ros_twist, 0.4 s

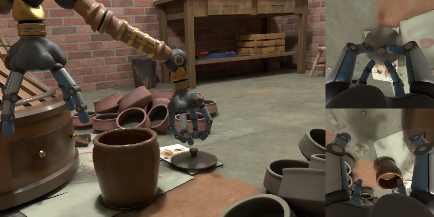R 427 -212 302, 0 0 -100, 0 100 0, 195, tips 0 -110 179, 109 0 179, 0 109 179, -109 0 179. L 665 276 105, 18 1 -98, 0 -100 -1, 54, tips 0 39 178, 35 0 178, 0 -35 178, -35 0 178. Camera 946 -834 469, -32 92 -22, 95 32 -5

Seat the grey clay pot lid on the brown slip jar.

right_twist: {linear: {x: 0.000, y: 0.000, z: 0.000}, angular: {x: 0.00, y: 0.00, z: 0.00}}
right_gripper: {position: 0.195}
right_thumb: {thumb_x: 0.000, thumb_y: 0.000, thumb_z: 0.000}
right_index: {index_x: 0.000, index_y: 0.000, index_z: 0.000}
right_middle: {middle_x: 0.000, middle_y: 0.000, middle_z: 0.000}
right_ring: {ring_x: 0.000, ring_y: 0.000, ring_z: 0.000}
left_twist: {linear: {x: -0.002, y: 0.002, z: -0.082}, angular: {x: 0.00, y: 0.00, z: 0.00}}
left_gripper: {position: 0.049}
left_thumb: {thumb_x: 0.000, thumb_y: -0.006, thumb_z: 0.001}
left_index: {index_x: -0.001, index_y: 0.000, index_z: 0.001}
left_middle: {middle_x: 0.000, middle_y: 0.002, middle_z: 0.001}
left_ring: {ring_x: 0.002, ring_y: 0.000, ring_z: 0.001}
